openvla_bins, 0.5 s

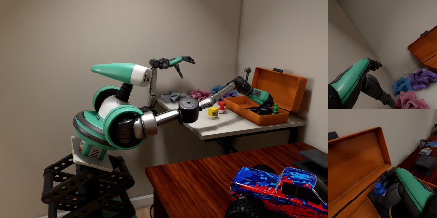R 552 -34 1488, 48 47 74, 75 21 -62, 29, tips 15 21 125, 25 66 125, 6 65 125, -10 43 56, -22 42 50. L 151 -251 1744, 71 54 45, -62 79 2, 96, tips 15 12 123, 21 -106 124, 4 -106 125, -13 -107 122, -28 -104 102. Base. Camera 498, 1 -95 -31

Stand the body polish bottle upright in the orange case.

128 128 128 128 128 128 102 128 116 129 129 136 129 128 137 129 128 128 129 128 128 128 128 128 128 128 128 128 255 128 128 128 128 128 128 128 128 128 128 128 128 128 128 128 128 128 128
